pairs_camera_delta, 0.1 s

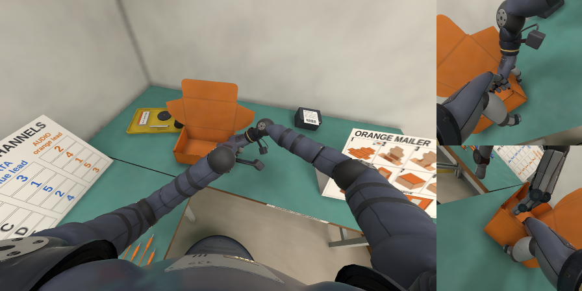R 70 51 728, -9 61 78, -100 -5 -7, 3, tips 17 40 122, 19 59 125, 4 58 124, -13 56 121, -27 59 108. L 47 66 602, 0 57 82, -21 80 -55, 69, tips 15 -5 124, 21 -89 125, 4 -89 125, -13 -90 121, -27 -89 109. Base. Head 5 52. Camera 630, 0 -62 -78

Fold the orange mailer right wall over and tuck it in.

R: position x=-1 y=+2 z=+2 rotation rx=+0.8 ry=+0.5 rz=-0.4 grip=-3 thumb thumb_x=+1 thumb_y=+27 thumb_z=-14 index index_x=+1 index_y=-19 index_z=-8 middle middle_x=+1 middle_y=-8 middle_z=-4 ring ring_x=+0 ring_y=-2 ring_z=-1 little little_x=+0 little_y=+0 little_z=+0 | L: position x=-6 y=+0 z=+2 rotation rx=+0.0 ry=+0.7 rz=+0.8 grip=+1 thumb thumb_x=+0 thumb_y=+0 thumb_z=+0 index index_x=+0 index_y=+0 index_z=+0 middle middle_x=+0 middle_y=+0 middle_z=+0 ring ring_x=+0 ring_y=+1 ring_z=+0 little little_x=+0 little_y=-2 little_z=-1 | base forward=+0 left=+0 turn_left=+0.0
